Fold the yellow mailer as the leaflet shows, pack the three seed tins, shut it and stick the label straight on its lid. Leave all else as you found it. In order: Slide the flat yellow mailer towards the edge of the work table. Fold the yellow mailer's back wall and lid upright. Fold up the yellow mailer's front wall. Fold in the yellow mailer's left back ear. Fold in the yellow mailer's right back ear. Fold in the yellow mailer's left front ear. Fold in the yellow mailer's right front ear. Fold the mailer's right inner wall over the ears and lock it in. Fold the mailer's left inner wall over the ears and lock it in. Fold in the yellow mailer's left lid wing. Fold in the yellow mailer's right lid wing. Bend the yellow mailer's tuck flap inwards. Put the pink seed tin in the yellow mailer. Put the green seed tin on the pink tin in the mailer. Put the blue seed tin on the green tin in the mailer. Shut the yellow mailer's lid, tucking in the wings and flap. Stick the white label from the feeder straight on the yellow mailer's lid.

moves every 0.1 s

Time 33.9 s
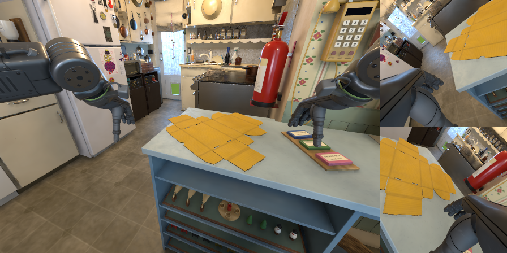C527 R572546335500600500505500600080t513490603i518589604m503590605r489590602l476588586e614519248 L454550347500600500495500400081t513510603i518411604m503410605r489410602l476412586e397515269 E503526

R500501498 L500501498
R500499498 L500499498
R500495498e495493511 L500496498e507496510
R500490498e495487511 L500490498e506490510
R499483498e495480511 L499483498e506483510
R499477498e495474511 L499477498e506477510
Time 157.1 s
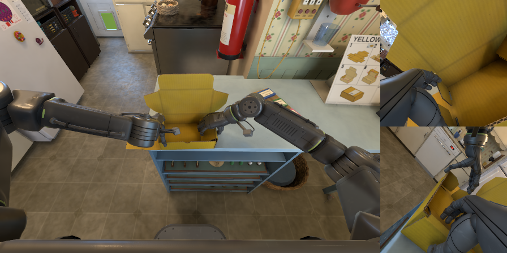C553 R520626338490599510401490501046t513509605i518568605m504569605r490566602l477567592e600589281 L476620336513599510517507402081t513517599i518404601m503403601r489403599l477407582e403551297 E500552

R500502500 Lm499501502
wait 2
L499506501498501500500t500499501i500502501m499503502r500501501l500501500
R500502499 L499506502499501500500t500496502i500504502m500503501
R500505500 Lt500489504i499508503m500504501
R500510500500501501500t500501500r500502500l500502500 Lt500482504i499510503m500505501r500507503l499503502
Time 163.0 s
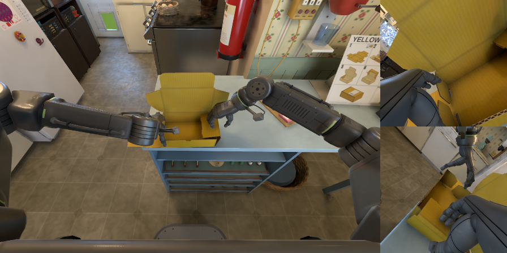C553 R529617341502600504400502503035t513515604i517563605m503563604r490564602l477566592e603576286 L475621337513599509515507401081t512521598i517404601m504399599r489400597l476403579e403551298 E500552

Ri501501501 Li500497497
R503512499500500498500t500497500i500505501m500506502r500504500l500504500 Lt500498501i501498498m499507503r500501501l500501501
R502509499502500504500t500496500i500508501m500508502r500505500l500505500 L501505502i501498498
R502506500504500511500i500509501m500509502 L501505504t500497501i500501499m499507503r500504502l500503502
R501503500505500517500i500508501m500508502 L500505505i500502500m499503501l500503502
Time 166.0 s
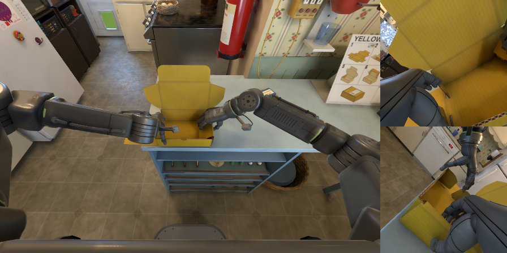C553 R520625343489599511401489502038t514520603i517571605m504570605r490571602l477573592e600582284 L475621338513599509515507401081t513517599i517407603m503405602r490404599l476407581e403551296 E500552

Ri500499500r500499500l500498500 L501500498t500501500i501494497m500496499r500499499l500498499
Ri500498500 L501493498t501506497i501489493m500490495r500493495l500494495e505495503
L500487498t500503499i500497498m500497499r500498499l500499499e504490502
Ri500497500 L497489500502502500500t500504497i500494495m500496496r500495497l500497497e499492499
L493495502504503501500t497508494i500489492m500493494r500491494l499494494
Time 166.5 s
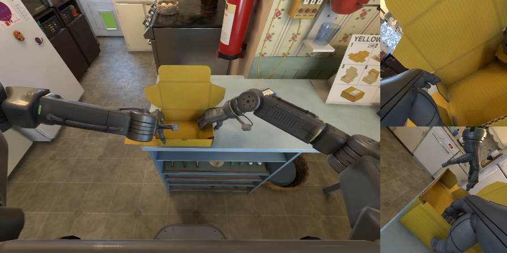C553 R520625343489599511401489502036t514520603i517569605m504569605r490570602l477572592e600582284 L475618338513599509514507401081t513522597i518402600m503398598r489398595l477404579e403548296 E500552

L493501502504503501500t499510491i500487490m500490492r500492494l497490489
Ri501497500 Li500489491r500493494
Lt501503496i500493493l499497496
Li500494494l499497497
Li500496495r500499499
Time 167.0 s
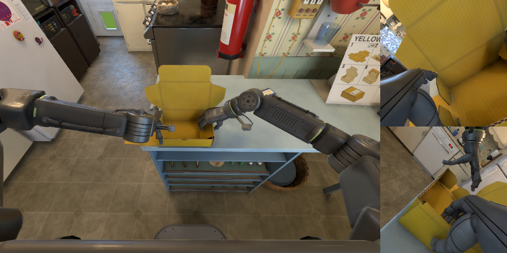C553 R520625343489599511401489502036t514520603i518568605m504569605r490570602l477572592e600582284 L473618339513598512512510401081t513531589i517390592m503389591r489389588l474396571e401548295 E500552

Li500497496
Rt500501500 Li501497496
Ri499497500 Li501497496
Li501498496
hold
hold
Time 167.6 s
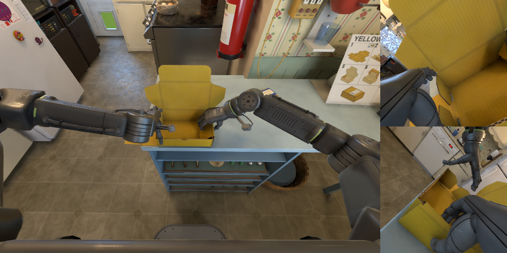C553 R520625343489599511401489502036t514520603i517568605m504569605r490570602l477572592e600582284 L473618339513598512512510401081t513531589i518389589m503389591r489389588l474394569e401549295 E500552

Li500501500
Rt500502499
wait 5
Rt501502500
hold
hold
Ri501498500
Rt500502500
hold
hold
hold
hold
Ri499499500
Rt500501500
hold
hold
hold
L503505498498501500500i500501500m500501500
L504509497496501500500t500498502i500502502m500502502r500502502l501502502
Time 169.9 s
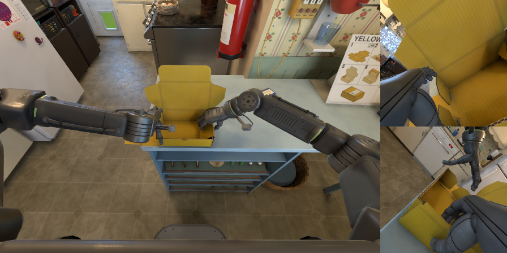C553 R520625343489599511401489502036t514520603i517568605m504569605r490570602l477572592e600582284 L473619339513599511512510401081t513531589i518390590m503390591r489389588l474395569e401549295 E500552

Ri500498500 L504512497495501500500t500496503i500503502m500502501
L503513497t500498502i500501502m500502502
L501510497t500497503i500504503m500505503r500505504l501502503
Lt500495505i500505504m500505504r500505504l501504505
L499505499498500500500t500492506i500507505m500510508r500505504l502507507
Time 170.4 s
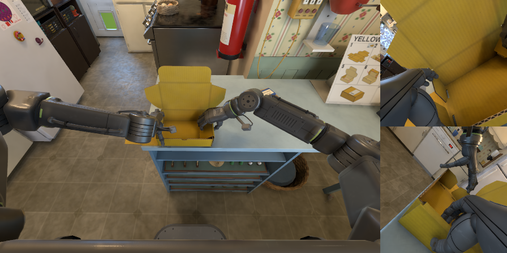C553 R520625343489599511401489502036t514520603i517568605m504569605r490570602l477572592e600583285 L474621339513599509511508401081t513525595i518396595m503391592r489395593l476399575e402550296 E500552

L499503501t500496503i500505504m500512509r500505504l501505505
Rt500502500i501498500 L499503503t500493504i500506504m500513509r500506504l500504504
L499503504t500494504i500506504m500507505r500506504l500504504
Lt500495503i500505503m500505504r500505503
L499505502497501499500t500502499m500505503
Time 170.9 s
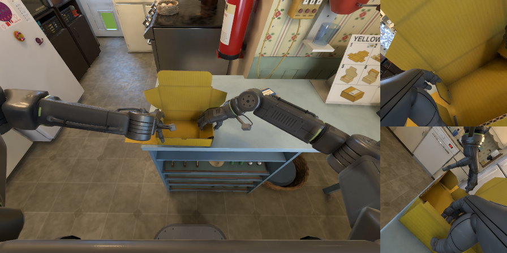C553 R520625344489599511401489502035t514520604i517568605m504569605r490570602l477572592e600583285 L474620341513599509511508401081t512517600i518404601m504399599r490403599l476406581e402550296 E500552

Lt500501499i500503501m499503501r500504502l500503502
Rt500501500 Lt500498500i500505502m499505502r500501500l500501500
Lt500494502m499505503
Lt500494502i500504501m499506503
Ri499498500 Lt500493503i500505502m499507504r500505503l500505504
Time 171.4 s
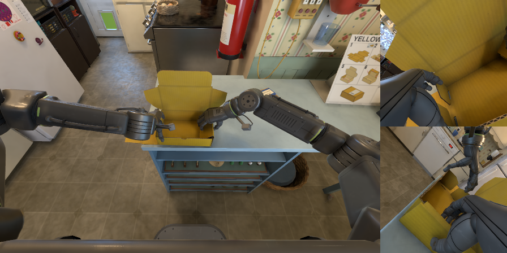C553 R520625344489599511401489502035t514520604i517568605m504569605r490570602l477572592e600583285 L473620341513599509511508401081t512514601i518411603m504400599r490405599l476408582e401550296 E500552

Lt500493502i500505502r500506503
Rt500501500 Lt500493502i500504502m499508504
Rt500500499i500498499 Lt500489503i500507503m499512506r500506501l500505503
Rt500500499 Lt500490502i500507502m499513505
Rt499500500 Lt500491502
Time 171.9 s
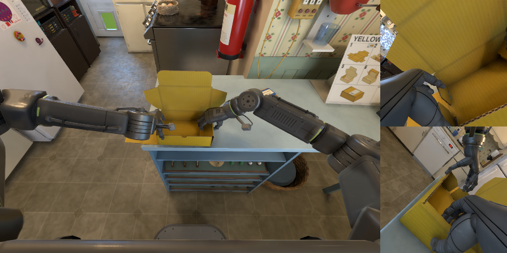C553 R520625344489599511401489502035t514520603i517567605m504569605r490570602l477572592e600583285 L473620341513599509511508401081t512506603i518420607m504401601r490414602l477415588e401550296 E500552

Rt500500501i500499500 Lt500495501i500501500r500502500
Lt500499500i500498500m499512504r500502500
Rt500501500 Lt501501500i500496500m499511504l500501500
Lt500503499i500497499m499510504
Ri501499500 Lt500504499i500497499
Lt500505499i500494498m499505502r500491498l500496498
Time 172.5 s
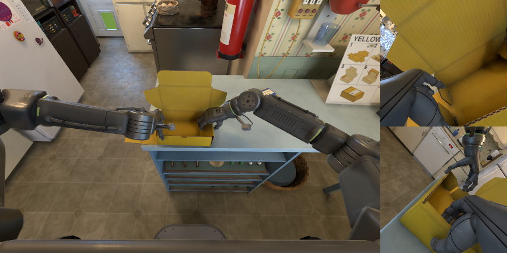C553 R520625344489599511401489502035t513520604i517568605m504569605r490570602l477572592e600583285 L473620341513599510511508401081t512510602i518419607m504401601r490416602l477417588e401550296 E500552

Rt500500499 Lt500504499i500488495m499504501r500488497l500490494
Lt500503499i500489495
Ri500499501 Li500491496
Lt500502499
hold
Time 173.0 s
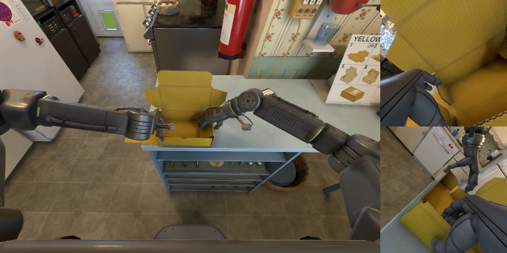C553 R520625344489599511401489502036t513520603i517568606m504569605r490570602l477572592e600583285 L473620341513599509511508401081t512514601i517410604m504400600r490404599l477407582e401550295 E500552

hold
Li500496498
hold
Ri499499499
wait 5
Ri501499500
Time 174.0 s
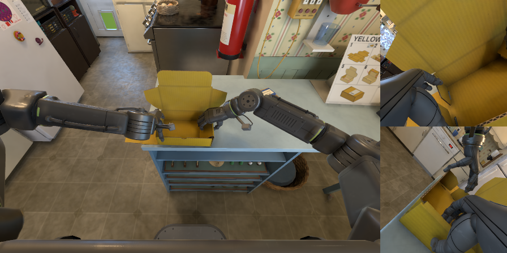C553 R520625344489599511401489502036t513520603i516568605m504569605r490570602l477572592e600583285 L473620341513599509511508401081t512515601i517409604m504400600r490404599l477407582e401550296 E500552

R499504499503503500500t499494502i501500501m500496501r500495500l500495500
R497509500508506498500t500503500i501496500m500498500r500493500l500493500
R497512501513508497500t500505500
R498513502517507496500t500507499i500495500r500496500l500497500
R500511502519505496500t500506499i500496500m500499500l500498500
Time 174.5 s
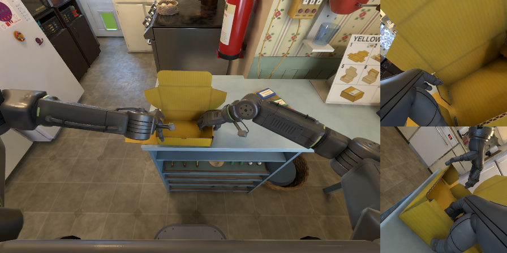C553 R520628345494597524401491508033t513520604i518565605m504567605r490563602l477565592e601583283 L473620341513599509511508401081t512515601i517409604m504400600r490404599l477407582e401550296 E500552

R501507502519502494500t500507499i500496500m500498500r500498500
R502503502520501494500t500508499i500495500m500497500r500498500l500498500 L500504499498501500500t500501499i500496497m499504502
R502501502520501494500t500509499e499502499 L500502499499502500500t500503499i500494497m499503502r500498499l500498499
R503500502517501494500t500510498i500494499m500497500r500498500l500498500 L500501499500502500500t500505498i500492495m499501500r500497498l500497498
R503499501511500494500t501511497i500493498m500496499r500497500l500497500 L500500499t499504498i501491495r500496498l500497498
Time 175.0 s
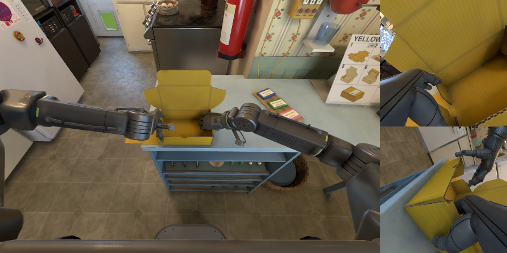C553 R521629347502588547400497509022t513526603i518561605m504563605r490560602l477562592e604584280 L473620341513599510509508401081t512518599i517406602m503400600r490402598l477405580e401550295 E500552

R503498500t501511497i499491498m500496499r500497500l500497500
R504498498502500497500t501510497 Lt501501499i501495496r500499499
Rt501509498i500492499m500497500r500498500l500498500 Li500496497
Rt501508498i500493499m500497500r500498500l500498500
R501501498t501508497i500492498m500496500r500497500l500497500
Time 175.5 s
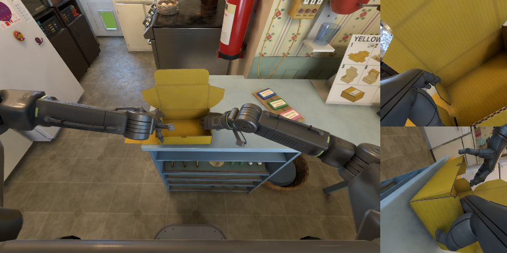C553 R522628347505586550400500509009t513534602i518555605m504558604r490557602l477558592e605584279 L473620341513599509509508401081t513520598i518402600m503401600r490401597l477404580e401549295 E500552

Rt501510496i499490497m500496499r500496500l500497500
Rt501511496i499489497r500497499l500497500
Rt502512496m500497500r500496499
R500503498t502513495i500490497m500497500r500496499
R500506498t502515494i500488496m500496499l500498500
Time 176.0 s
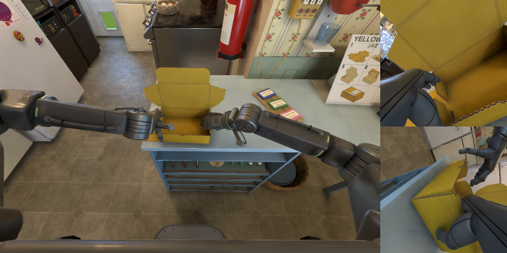C553 R522629347505587550400500509004t513536602i517553605m504555604r489554602l477555592e605584279 L473620341514599509509508401081t513520598i518402600m503401600r490401597l477404580e401549294 E500552

R500509498t502515493i500486495m500495498r501496499
R500511498t502516493i500485495l500498500
R500512498t502517492m500495499r500496499
R501513497t502519491i499485494m500495499r500496499l500498500
R501514498t503520490i499484494
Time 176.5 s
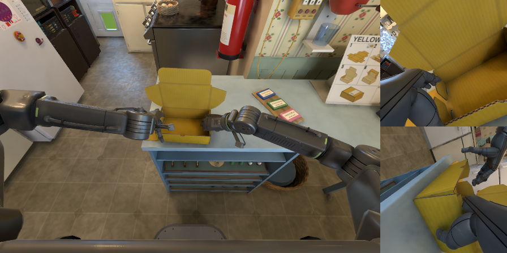C553 R522631347504586551400500509003t512536602i517552604m503553604r489553602l476553592e604585280 L473620341514599509509508401081t513520598i518402600m503401600r490401597l477404580e401550295 E500552

Rt504521489m500495498l501498499
Rt505524487i500485494m500494498l501497499
Rt505524486i499484494
Ri499485494l501499500
Rt505523487 Li500497498
R501512499t505522488l501498500
Ri501486495
Rt505521489m501495498
hold
hold
Rt505520489 L500502500
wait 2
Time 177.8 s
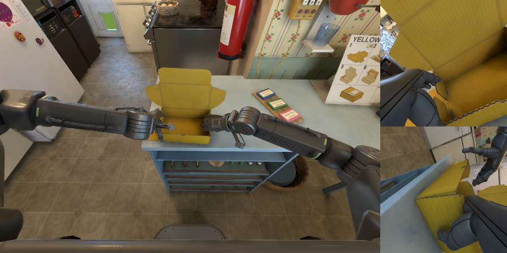C553 R522631348504586551400499508003t511536601i516552604m504553604r489553602l476553592e604585280 L473620342513599509509508401081t513520598i517402600m503401600r490401597l477404580e401550296 E500552

Rt505523488i500485494 L501493500t499496503i500505502m500505503r500505503l500504503
Rt506524487i500484494m500494498l501497499 L501485500500501501500t499493504i500507503m500508504r500508505l500506505
Rt506525486 L503484502500507501500t500489505i500511504m500512504r500512505l500509506
L505488504499513501500t500491504m500511503r500511503e500490499
Rl501498500 L506494506498519500500t500496501m500500501r500505501l500505503e499490498
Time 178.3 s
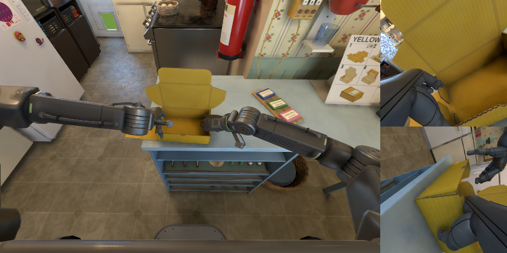C553 R522631348504586551400499508003t510537601i516552604m503553604r489553602l476553592e604585280 L474616342513599508504508400081t512510603i517417606m503413605r490413602l477413586e400547295 E500552

L507497507498521500500t500489503i500505501m500500501r500504500e500490499
L507497507498522500500t500499500i501497499m500503500r500502500l500498499
Rt506524487 L507498506498522500500t500497501i501497499m500501500l500501501
L507498506498522500500t501484502i500501500m500505500
L508498506498522500500t500501500i500494498m500502500l500501501
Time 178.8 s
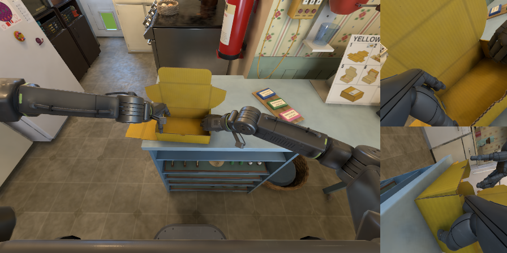C553 R522631348504586551400499508003t510536601i516552604m503553604r489553602l476553592e604585280 L476614345514599501475505403070t512501606i518422607m503415605r490416602l477416588e399543293 E500552

L508498506498522500500t500496500i500496499m500503500l500501500
L508498506498521500500t501482500i500504500m500506500
L506498505499516500500t500504499i500496498m501500500
Lt500496500i500498499m500502500l499498499
Lt500514498i500491497m500497500
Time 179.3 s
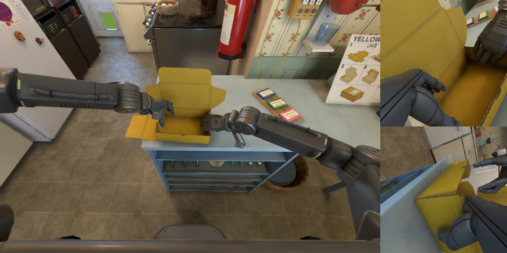C553 R522631347504586551400499508003t510536601i516552604m503553604r489553602l476553592e604585280 L479613347514599496452503412062t513496606i517423608m504419605r490416602l478419589e400539294 E500552

Lt500509498
hold
Rt506523487i501485494l501497499
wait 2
R501511499 L501503498
hold
Rt506524486i501484494
hold
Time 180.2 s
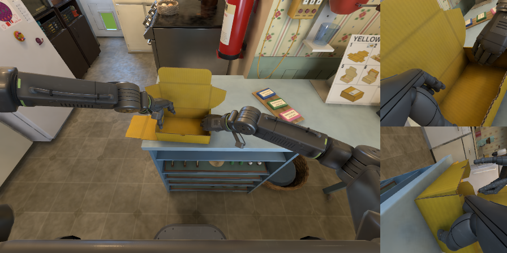C553 R522631348504586551400500508003t511537601i517552604m503553604r489553602l476553592e604585280 L479613347514599496451503413073t513505604i517420607m503417605r490416602l477418589e400539294 E500552

hold
R501508499t503513494i500492497m500497499r500498500l500499500
R501505499t499500500i499500500m500499500r500499500l499500500
R501504499t500501500l500499500
Rt500501500m500499500r500499500l500499500
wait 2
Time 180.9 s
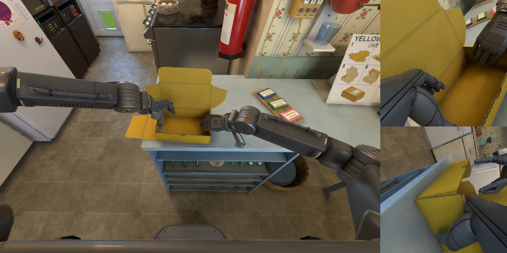C553 R522631347504586550400500509006t510534602i516553605m503553604r489553602l476553592e604585279 L479613346514599496451503413073t513505604i517420607m503417605r490416602l477418589e400538292 E500552

R501503498t503498501i501500500m500501501l501499500
R501505498t504503499i501497499m501500500r500498499
R501507498t504509497i501494499m501498500
R501508497t502510497i500495499
R501508497t501509497
